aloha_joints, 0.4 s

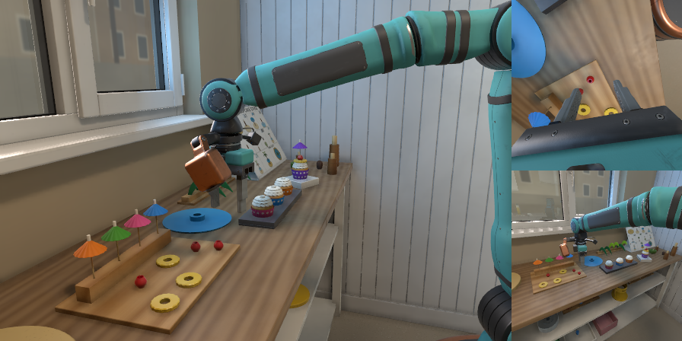R joints -30 4 102 0 74 -65, 608 312 117, 0 -1 -100, -100 -9 0, 60. Camera 87 903 373, 58 -78 -23, -80 -60 -2
[-0.521, 0.072, 1.777, -0.006, 1.293, -1.136, 0.55]

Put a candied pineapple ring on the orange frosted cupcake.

[-0.669, 0.163, 1.756, 0.004, 1.220, -1.130, 0.55]
